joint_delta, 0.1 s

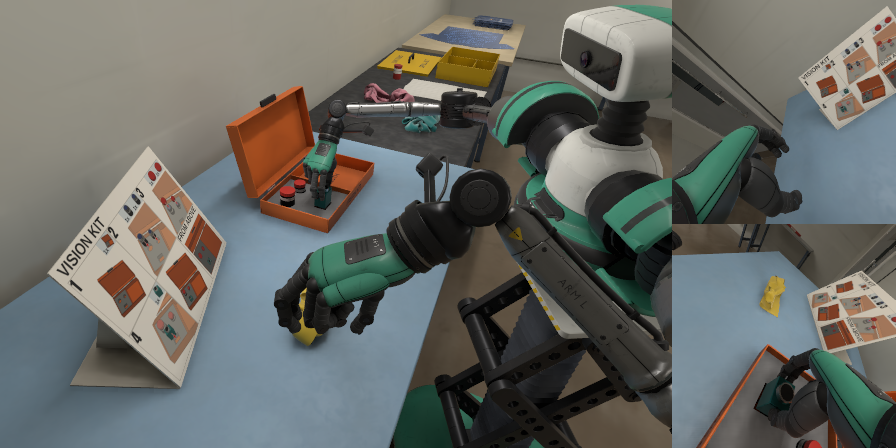R joints 45 72 -44 78 112 -72 -71, 477 -418 921, 0 0 -100, 43 90 0, 38, tips 15 19 124, 24 72 125, 7 72 125, -10 43 56, -22 42 51. L joints 77 73 -46 116 69 -82 38, 500 298 1178, 14 0 -99, -99 0 -14, 56, tips 15 -11 124, 24 -82 125, 6 -83 125, -10 -40 66, -21 -39 60. Torso joints 295. Base. Camera 530 645 1555, -7 -82 -57, -100 5 6

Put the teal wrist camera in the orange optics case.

R494498499499500506497486t503529492i499485496m499486495r500499500l501499501 L500501500500500500500499t500500500i500499500m500500500r500500500l500500499 B500500500
